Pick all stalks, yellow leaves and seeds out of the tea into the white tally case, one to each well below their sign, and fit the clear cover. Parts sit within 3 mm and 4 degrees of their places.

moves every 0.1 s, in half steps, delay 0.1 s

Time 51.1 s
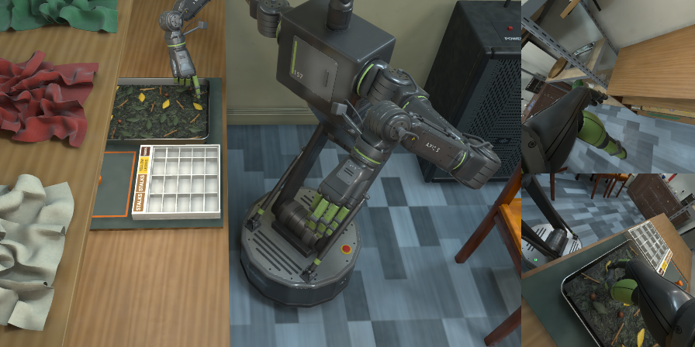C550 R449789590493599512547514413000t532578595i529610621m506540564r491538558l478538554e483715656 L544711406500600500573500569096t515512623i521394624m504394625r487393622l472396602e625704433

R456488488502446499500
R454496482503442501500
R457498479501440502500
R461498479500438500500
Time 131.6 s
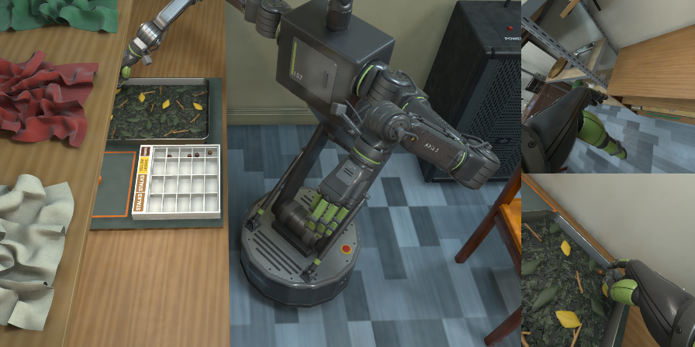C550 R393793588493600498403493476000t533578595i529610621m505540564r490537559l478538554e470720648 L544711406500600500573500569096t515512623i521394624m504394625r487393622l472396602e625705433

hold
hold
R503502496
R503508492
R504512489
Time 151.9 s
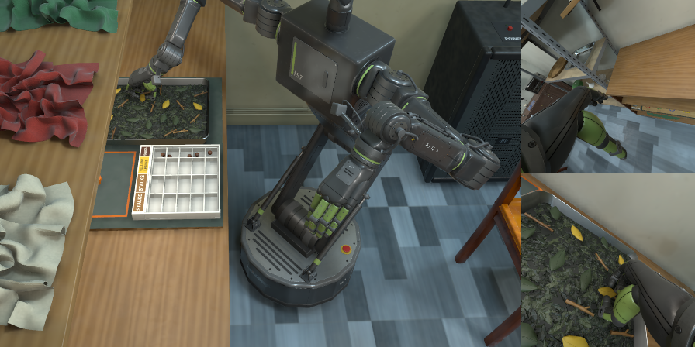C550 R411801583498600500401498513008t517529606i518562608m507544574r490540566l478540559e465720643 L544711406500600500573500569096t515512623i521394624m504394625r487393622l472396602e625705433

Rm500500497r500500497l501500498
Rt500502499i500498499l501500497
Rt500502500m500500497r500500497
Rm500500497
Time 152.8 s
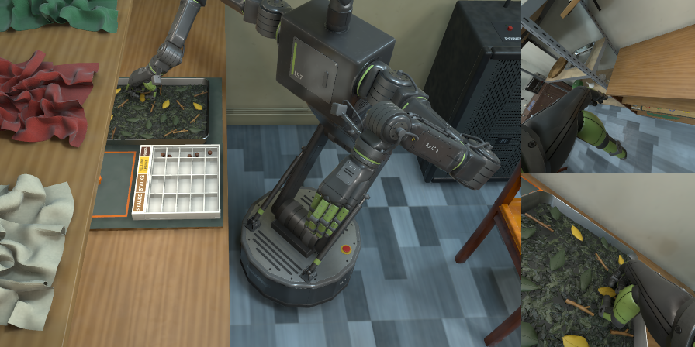C550 R411801583498600500401498513008t517530606i518562608m507544569r490541561l479541555e465720643 L544711406500600500573500569096t515512623i521394624m504394625r487393622l472396602e625705433

R524458475500502500500
R541448452500504500500i500496499
R560452431501504497500
R572470415500504496500
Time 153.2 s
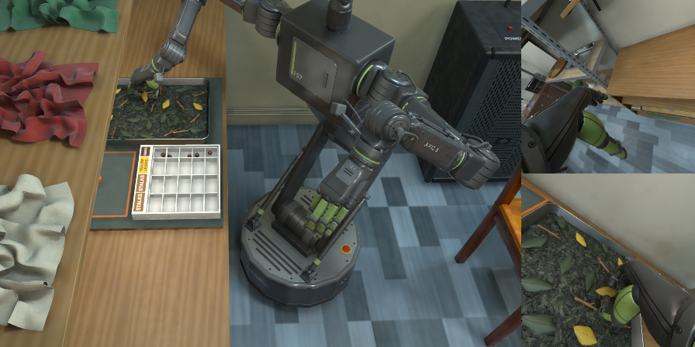C550 R418793575499600500401499515007t518530607i518562608m507544569r490541561l479541555e462719640 L544711406500600500573500569096t515512623i521394624m504394625r487393622l472396602e625705433

R578490408500504496500
R583498405500506496500
R582498408500506496500
R583498405500504496500
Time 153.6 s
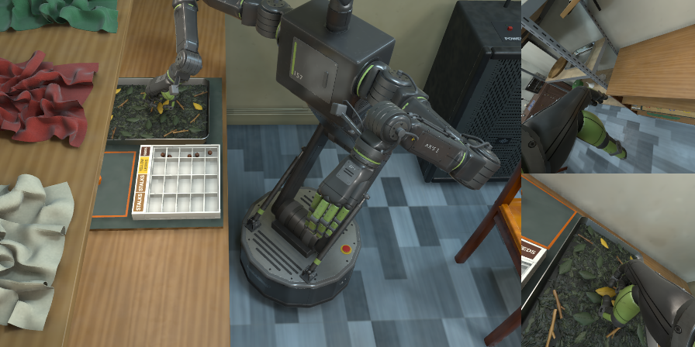C550 R435791555502600500402502519007t518530607i518562608m507544569r490541561l479541555e447717619 L544711406500600500573500569096t515512623i521394624m504394625r487393622l472396602e625705433

R585498404500504496500
R585498404500506496500e465502348
R581498406500506496500
R583498405500504496500e497496346
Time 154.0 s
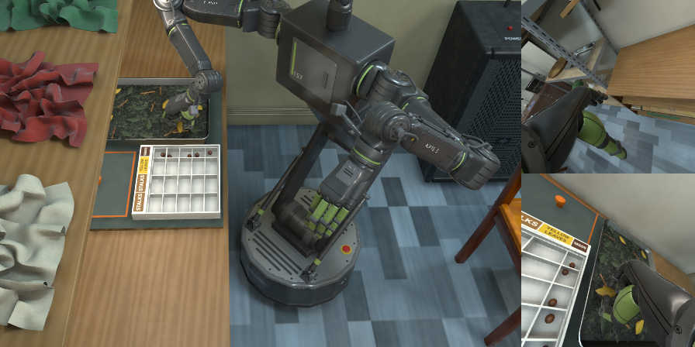C550 R456791532505600501403505523007t518530607i518562608m507544569r490541561l479541555e439718586 L544711405500600500573500569096t515512623i521394624m504394625r487393622l472396602e625705433

R582500408500504496500e515482346 Le500500500
R575508416500504496500e528482363
R567516426500504496500e533504387
R548522446e526518425
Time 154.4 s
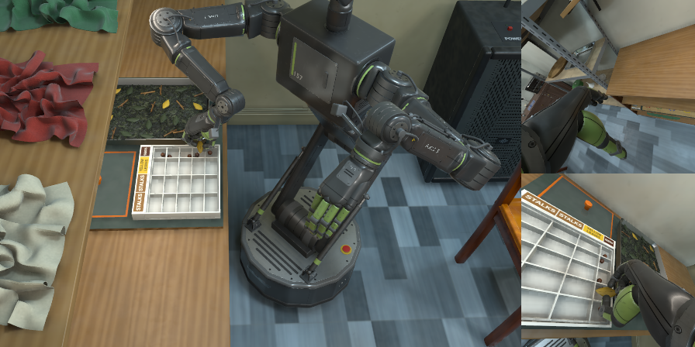C550 R471792515508600501404507526007t518530607i518562608m507544569r490541561l479541555e445716557 L545711405500600500573500569096t515512623i521394624m504394625r487393622l472396602e625704433

R531524467499502498500
R514518487
R504510498
R499508503
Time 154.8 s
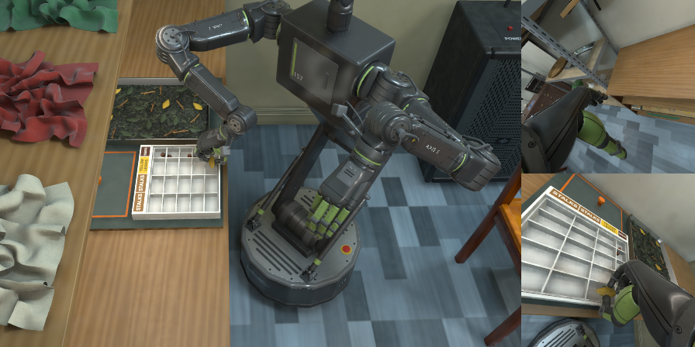C550 R477797508508600502404508527007t518530607i518562608m507544569r490541561l479541555e447720550 L545711405500600500573500569096t515512623i521394624m504394625r487393622l472396602e625705433

R499504503
hold
hold
hold
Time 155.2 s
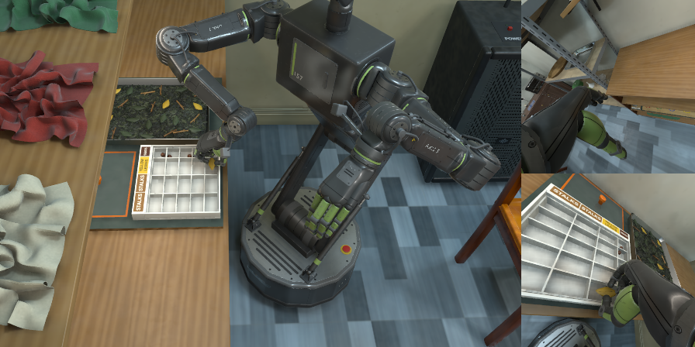C550 R476798508509600501404508527007t518530607i518562608m507544569r490541561l479541555e447720550 L545711405500600500573500569096t515512623i521394624m504394625r487393622l472396602e625705433

hold
hold
hold
R497500504
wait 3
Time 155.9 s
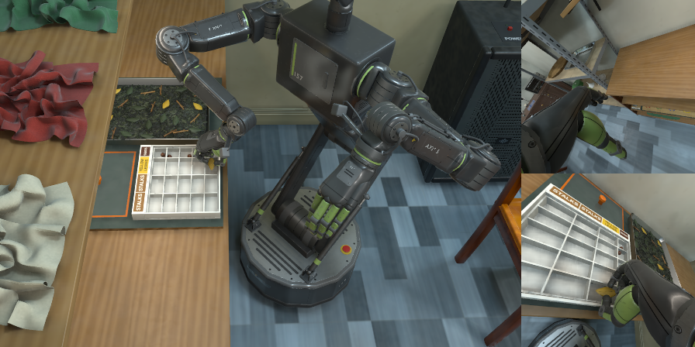C550 R476798508509600501404508527007t518530607i518562608m507544569r490541561l479541555e447720551 L545711405500600500573500569096t515512623i521394624m504394625r487393622l472396602e625705433

Ri500498499
Rt501500500i500499500
Rt500498500i500502500
Rt499495501i499505500
Rt499494501i499508500m500500501r500500501l500500501
Rt499496500m500500503r500500502l500500502
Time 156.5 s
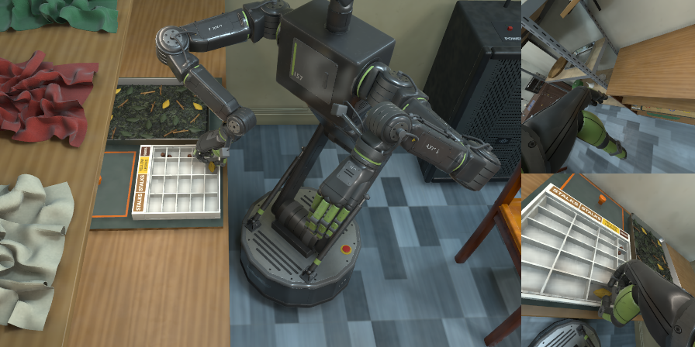C550 R476798508509600501404508527013t517527607i517565608m507544569r490541561l479541555e447720551 L545711405500600500573500569096t515512623i521394624m504394625r487393622l472396602e625705433

Rt500498499m500500504r500499503
Rm500500504r500500502l500500502
R501496502r500500502
R501492502r500500502
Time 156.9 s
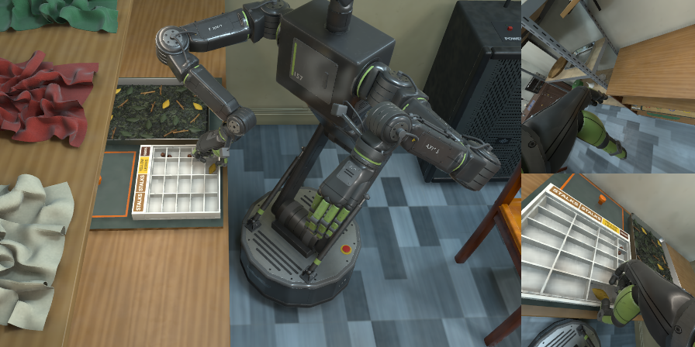C550 R476798508509600501404508527018t517524607i517570608m507543573r490540564l478540558e447720551 L545711405500600500573500569096t515512623i521394624m504394625r487393622l472396602e625705433

R499486503i500500499l500499501
R500482504e501480497
R496484511e502472499
R491488522498502501500l501499501e496474511
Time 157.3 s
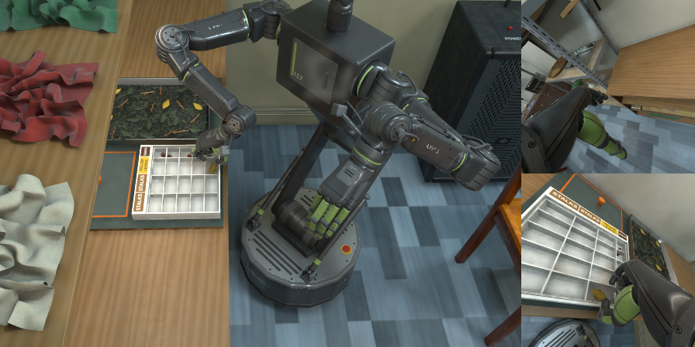C550 R476795509508600501404508527018t517524606i517570607m507543574r490540566l478540559e447716551 L544711405500600500573500569096t515512623i521394624m504394625r487393622l472396602e625705433

R478492542498506501500e487482533
R464492564501508502500
R452494585500510504500
R445496597500512504500
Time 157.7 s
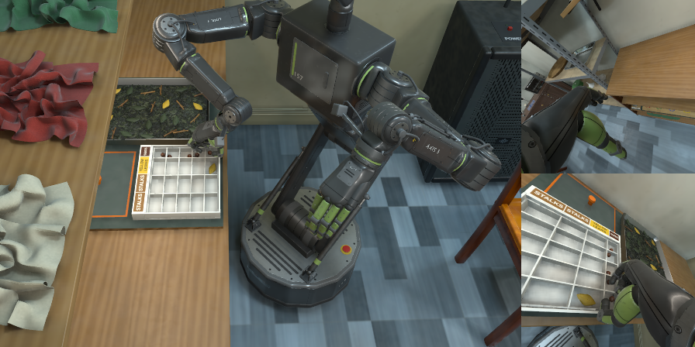C550 R470794518507600501405507531018t517524606i517570607m507543574r490540566l479539560e443713563 L545711405500600500573500569096t515512623i521394624m504394625r487393622l472396602e625704433

R444498600500514504500
R443500603500514504500
R443498603502514504500
R443498603502514504500
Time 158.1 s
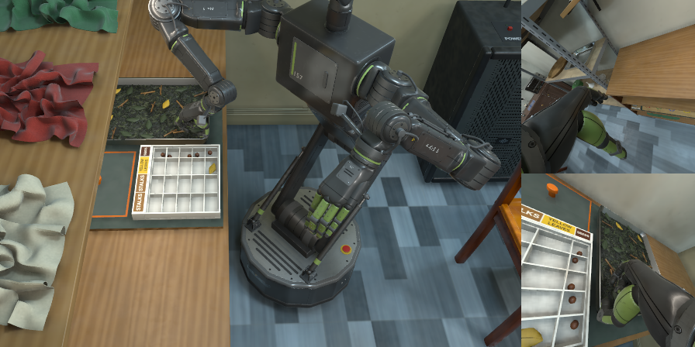C550 R457794540504600500409504541018t517524606i517570607m507543574r490540566l479539560e440712589 L544711406500600500573500569096t515512623i521394624m504394625r487393622l472396602e625705433

R443500603501514506500
R443500603501514506500e536522640
R448502596502512504500e548534632
R452506589502512504500e554532614 Le497500499
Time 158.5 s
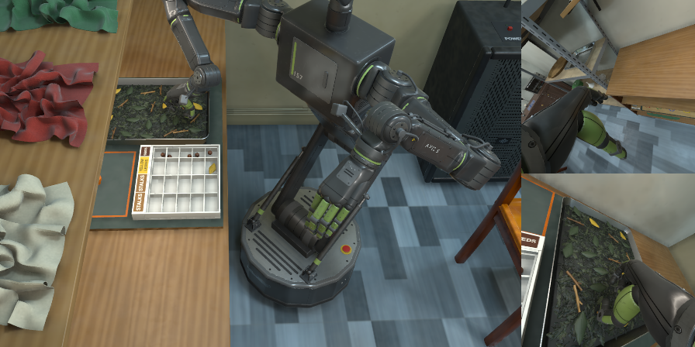C550 R444794562501600500413501550018t517524606i517570607m507543574r490540566l479539560e447716619 L544711406500600500573500569096t515512623i521394624m504394625r487393622l472396602e625705433

R459508573502510504500e550522582
R472508549502506504500
R486506527
R495502509501502502500
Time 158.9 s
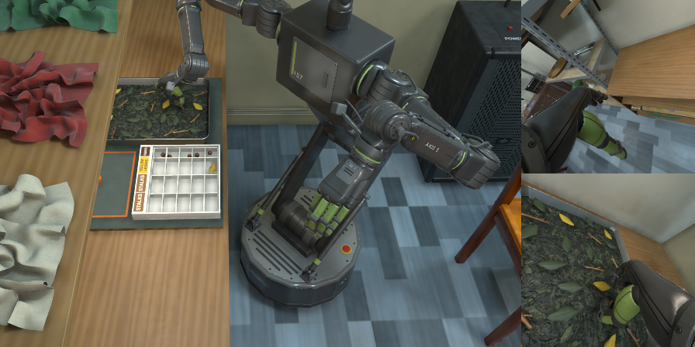C550 R436796576499600501416499555018t517524606i517570607m507543574r490540566l479539560e455719632 L544711406500600500573500569096t515512623i521394624m504394625r487393622l472396602e625705433

R501500502
hold
hold
hold
hold
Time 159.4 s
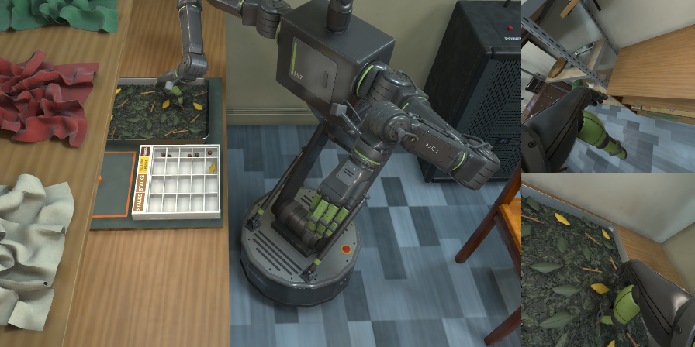C550 R436796576499600501417498555018t517524606i517570607m507543574r490540566l479539560e455719632 L544711406500600500573500569096t515512623i521394624m504394625r487393622l472396602e625705433

R502498499
hold
R502498499
hold
hold
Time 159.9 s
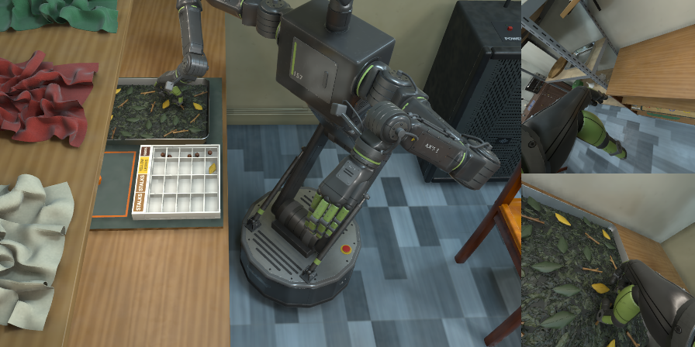C550 R436796576499600501417498555018t517524606i517570607m507543574r490540566l479539560e454719631 L544711406500600500573500569096t515512623i521394624m504394625r487393622l472396602e625705433

R496508500
R490520498
R488524499
R487522500498500501500
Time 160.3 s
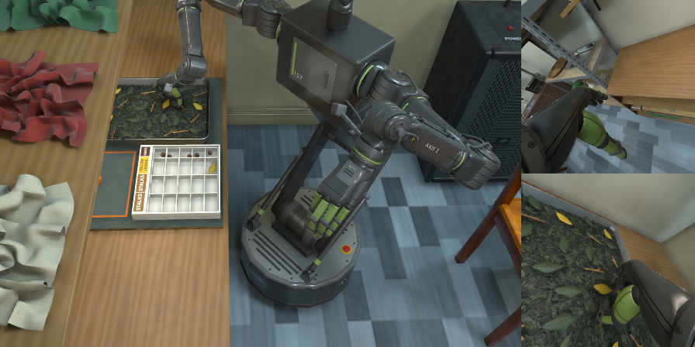C550 R434799575499600501417498556018t517524606i517570607m507543574r490540566l479539560e453719630 L544711406500600500573500569096t515512623i521394624m504394625r487393622l472396602e625705433

R493514499
hold
hold
hold
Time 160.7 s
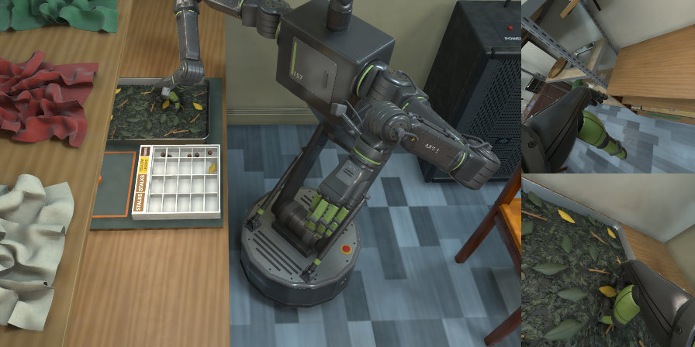C550 R433801575498600500417498555017t517524606i517570607m507543574r490540566l479539560e453720629 L544711406500600500573500569096t515512623i521394624m504394625r487393622l472396602e625705433

Rt501505500i501495500
R501498502t500504500i500499500
Rt500502500i500498500m500500498r500500498l500501498
Rt500501500i500499500m500500497r500500497l500500497
Rm500500497r500500497
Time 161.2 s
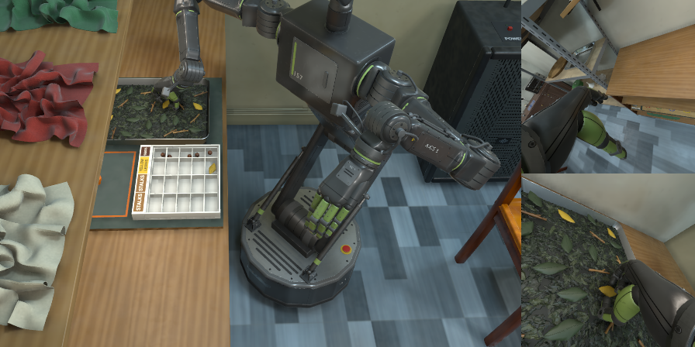C550 R433801575498600501417498555013t517528606i517567607m507544573r490540565l479539558e453720629 L544711406500600500573500569096t515512623i521394624m504394625r487393622l472396602e625705433

Rm500500497r500500497l500500498
Rt500501500i500498500r500501498l500501498
Rt500502500r500501498
Rm500500499
Rt500504500i500496500m499500505r500499505l501499504
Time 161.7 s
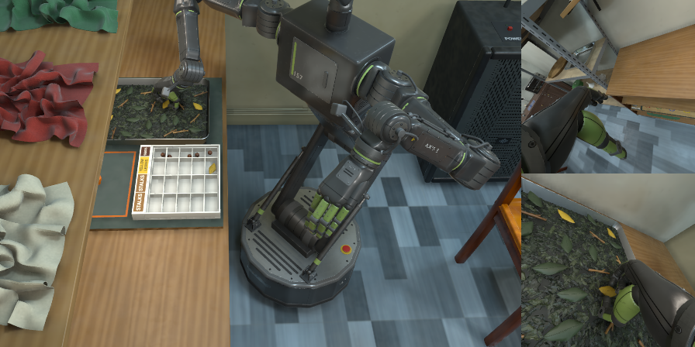C550 R433801575498600501417498556010t517529606i518565607m507544569r490541561l478540555e453720629 L544711406500600500573500569096t515512623i521394624m504394625r487393622l472396602e625705433

Ri500496500
Ri500496500
Rt500500499i500498499m500500501r500501500
R503496501m500500498r500500498l500501498
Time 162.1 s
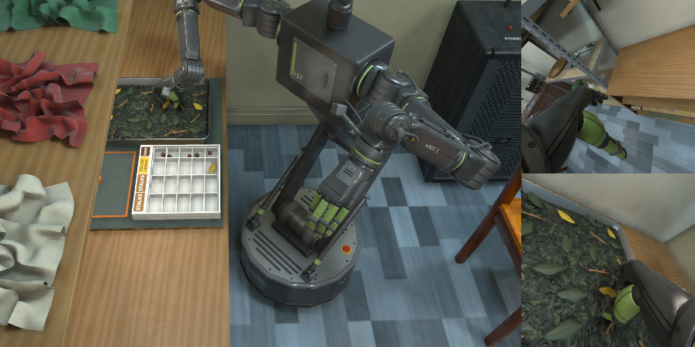C550 R433801575498600501417498555007t517531607i518563608m506543574r490540566l479539559e453720629 L544711406500600500573500569096t515512623i521394624m504394625r487393622l472396602e625705433

R508482489500498500500t501502499i501497499m500500497r500500497l500500498
R514466473500496500500m500500497r500500497l500500497
R525460450500494500500m500500497l500500498
R537462429500490500500r500501498l500501498e461488432
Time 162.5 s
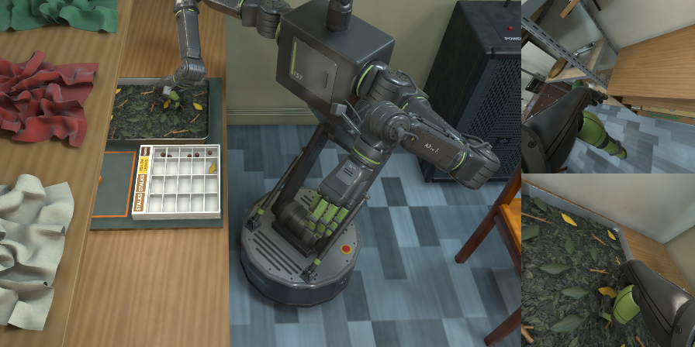C550 R435797571498600501416498554007t518531606i518563608m506543570r490540563l479539556e450719625 L544711406500600500573500569096t515512623i521394624m504394625r487393622l472396602e625705433

R545474412500488500500e454488403
R547490404500488500500e454494385
R550498401500488500500
R550498401500486500500
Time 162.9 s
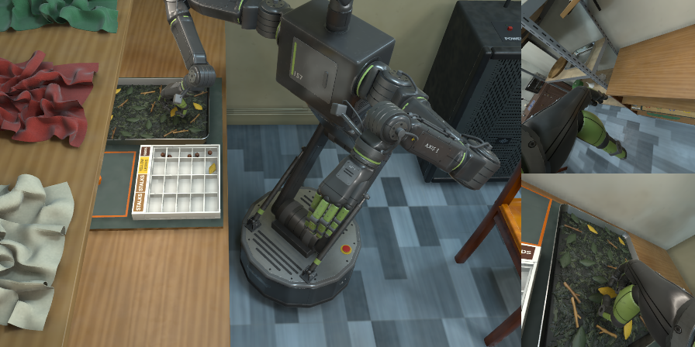C550 R444793551498600501411498546007t518531606i518563608m506543569r491541561l479540555e441717601 L544711405500600500573500569096t515512623i521394624m504394625r487393622l472396602e625705433

R550498401500486500500
R550498401500486500500e496502376
R550498401499486498500e507488375
R548498402497486499500e519474378
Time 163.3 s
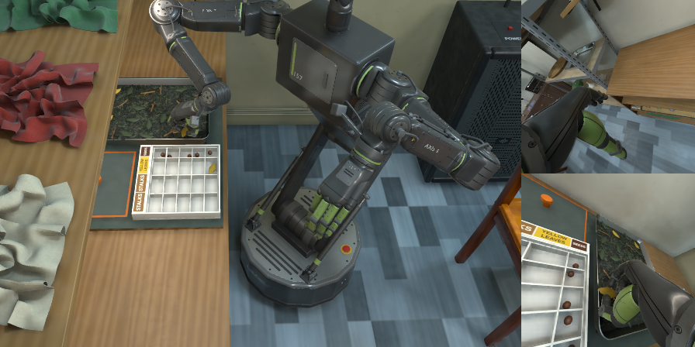C550 R455793529498600501407498537007t518531606i518563608m506543569r491541561l479540555e440718574 L544711406500600500573500569096t515512623i521394624m504394625r487393622l472396602e625705433

R544504410498488501500e526476388
R537510425500490500500e529494408
R529514444500492500500
R518520467
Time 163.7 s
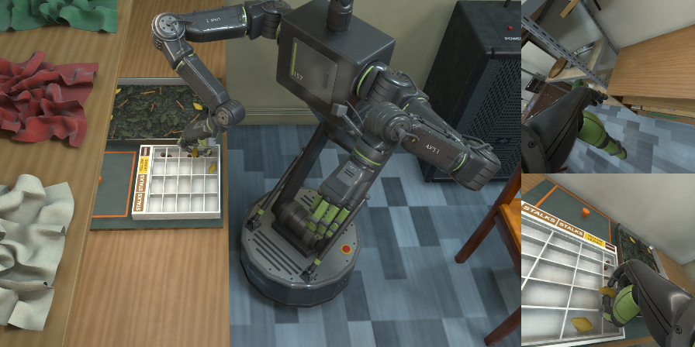C550 R465794510498600501404498529007t518531606i518563608m506543569r491541561l479540555e446715553 L545711405500600500573500569096t515512623i521394624m504394625r487393622l472396602e625705433

R507518486497496499500
R502514499
R500510504500500500500
R499506503
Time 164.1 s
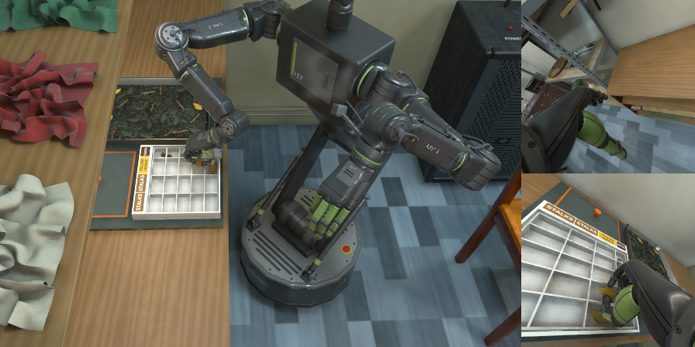C550 R466799507498600500404498527007t518531606i518563608m506543569r491541561l479540555e447718551 L544711406500600500573500569096t515512623i521394624m504394625r487393622l472396602e625705433

hold
hold
R501498502
hold
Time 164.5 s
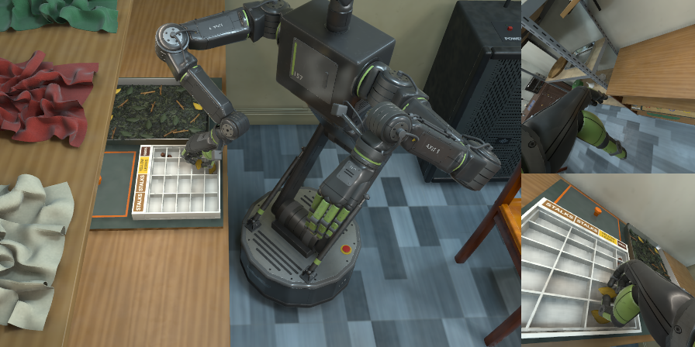C550 R466799507498600501404498527007t518531606i518563608m506543569r491541561l479540555e447718551 L545711405500600500573500569096t515512623i521394624m504394625r487393622l472396602e625705433

hold
hold
R500498504
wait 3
R498500501500496500500
R497500499500492500500
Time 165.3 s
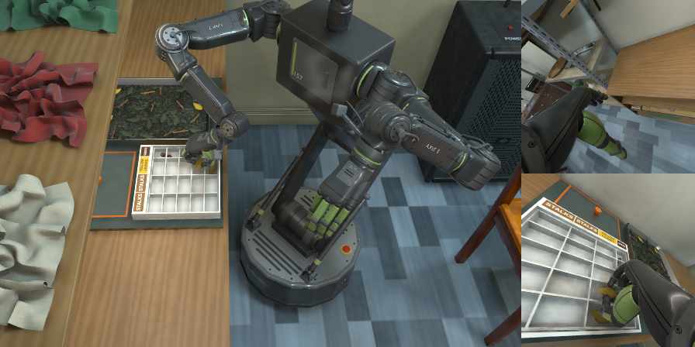C550 R466799507498600501404498527007t518531606i518563608m506543569r491541561l479540555e447718551 L545711405500600500573500569096t515512623i521394624m504394625r487393622l472396602e625705433

R497500499500492500500
R497498499500494500500
R498498501498496501500
hold
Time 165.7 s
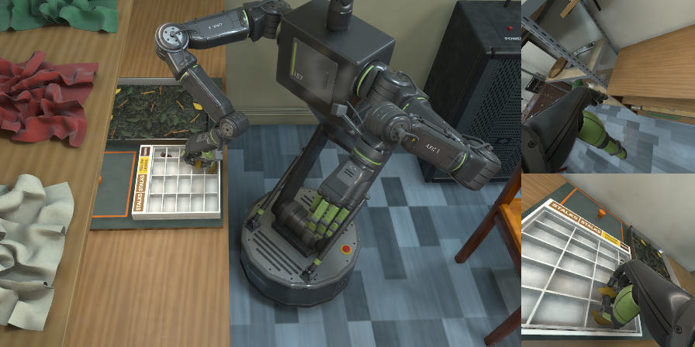C550 R466799506498600500402498521007t518531606i518563608m506543569r491541561l479540555e447718552 L545711405500600500573500569096t515512623i521394624m504394625r487393622l472396602e625705433

hold
Rt500502499i500498499
Rt500501500i500499500
Rt500499500i500501500
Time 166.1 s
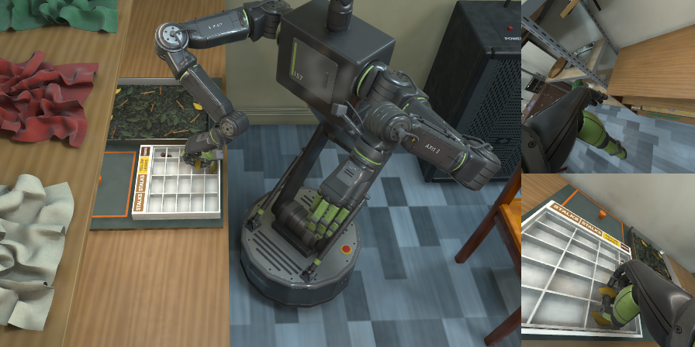C550 R466799506498600500402498521007t518531606i518563608m506543569r491541561l479540555e447718552 L545711405500600500573500569096t515512623i521394624m504394625r487393622l472396602e625705433

Rt500496500i500503500
Rt500494500i500506500
Rt499495500i499506500m500500503r500500502l500500502
Rm500500504
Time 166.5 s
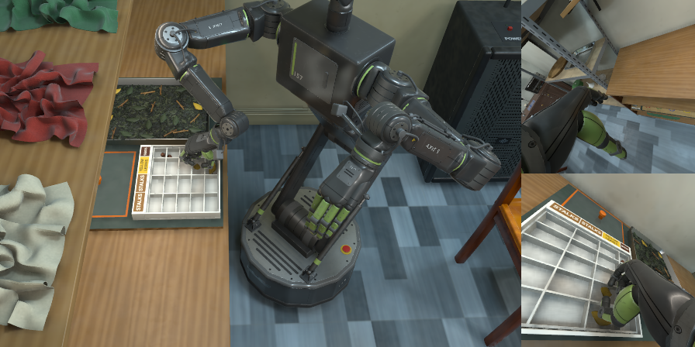C550 R466799506498600500402498521014t518526607i518567608m506543569r491541561l479540555e447718552 L545711405500600500573500569096t515512623i521394624m504394625r487393622l472396602e625705433

Rm500500504
Rr499500502l500500502
R501494502m500500502
R501490502r500500502
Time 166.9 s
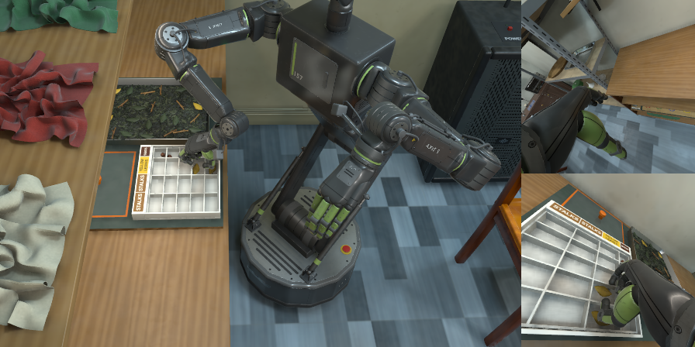C550 R466799506498600500402498521017t517524606i517570608m506543573r490541564l478540558e447718552 L545711405500600500573500569096t515512623i521394624m504394625r487393622l472396602e625705433

R499484503l500499501
R497482504
R489484510500502500500
R475486521499508498500
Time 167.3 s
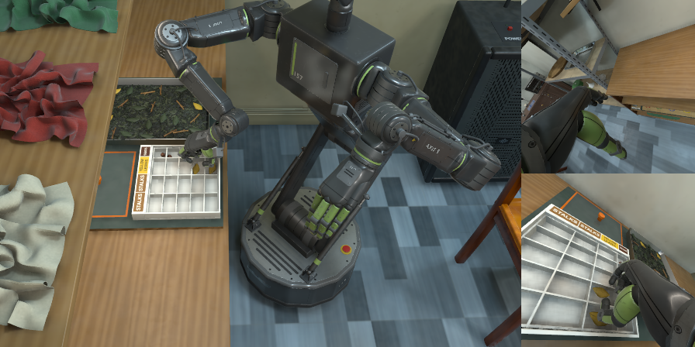C550 R465796507498600500402498521017t517524606i517570608m506543574r490541566l478539559e446715553 L545711405500600500573500569096t515512623i521394624m504394625r487393622l472396602e625705433

R452488534499514498500
R433488545500518500500
R418492557500522500500
R408496562500526500500
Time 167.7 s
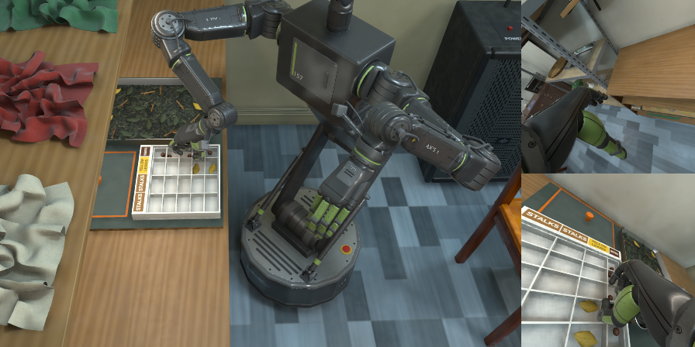C550 R454794514498600500405498532017t517524606i517570608m506543574r490541566l478539559e442713566 L544711405500600500573500569096t515512623i521394624m504394625r487393622l472396602e625705433

R404498564500528500500
R405498565500528500500
R408498564500526500500
R406498563501526502500
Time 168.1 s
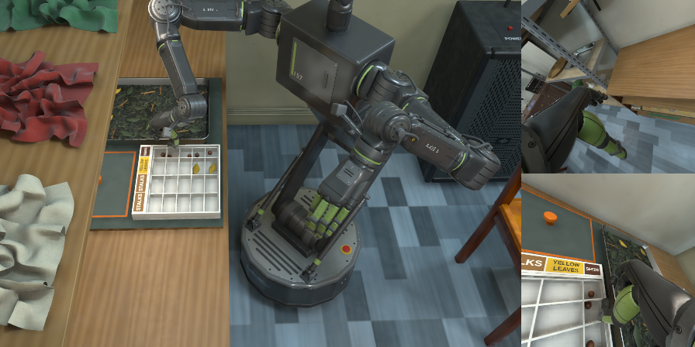C550 R433794528499600500414499551017t517524606i517570608m506543574r490541566l478539559e440712583 L544711406500600500573500569096t515512623i521394624m504394625r487393622l472396602e625705433

R406498563501526502500
R406498563500526500500
R408498562500526500500e502498528
R408498562501528502500
